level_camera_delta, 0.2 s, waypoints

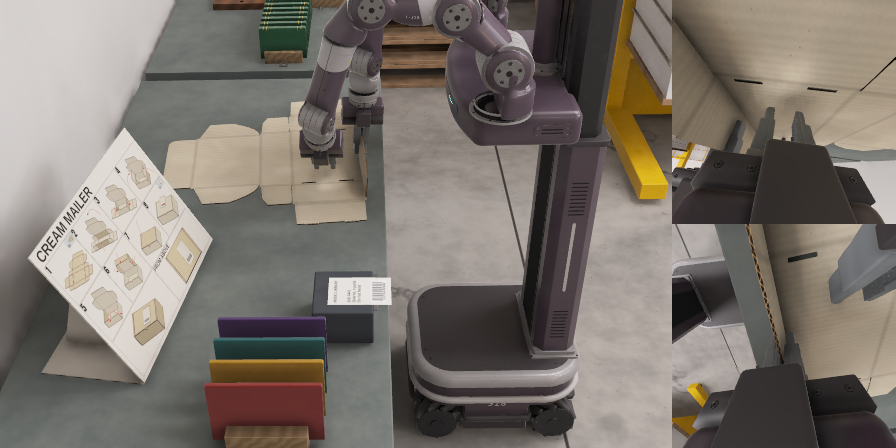R 26 1068 1798, -6 100 0, -100 -6 -6, 7. L -58 1068 1734, 4 83 56, -100 1 6, 27. Base. Camera 1103, -2 58 81, 100 3 0

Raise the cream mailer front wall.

R501505500500500493493 L498484453497488500488 B500500500
